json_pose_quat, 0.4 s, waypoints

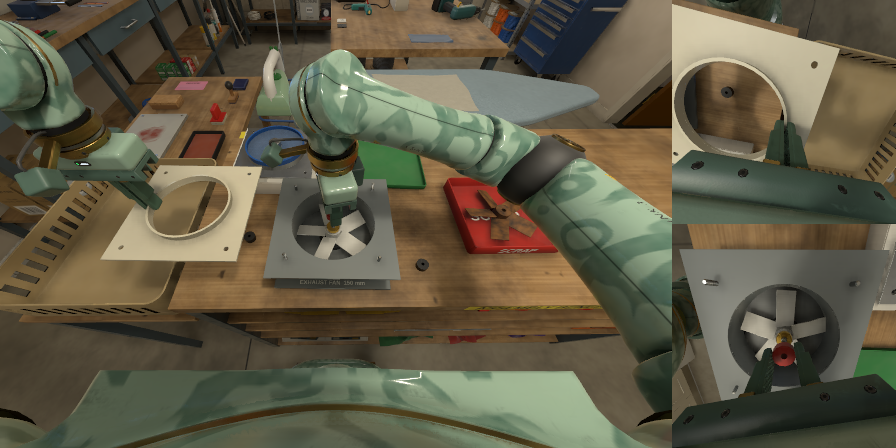R 409 5 106, 0 0 -100, 98 22 0, 29. L 404 324 143, 0 0 -100, 1 100 0, 3. Base. Camera 158 0 446, 55 0 -84, 0 -100 0
{"right": {"position": [0.409, 0.005, 0.106], "rotation": [0.000, -0.625, -0.781, 0.002], "gripper": 0.029}, "left": {"position": [0.404, 0.324, 0.143], "rotation": [0.002, 0.007, 1.000, 0.000], "gripper": 0.003}, "base": [0.000, 0.000, 0.000]}

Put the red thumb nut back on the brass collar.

{"right": {"position": [0.408, 0.007, 0.091], "rotation": [0.000, -0.625, -0.780, 0.001], "gripper": 0.000}, "left": {"rotation": [0.003, 0.007, 1.000, -0.001], "gripper": 0.000}}
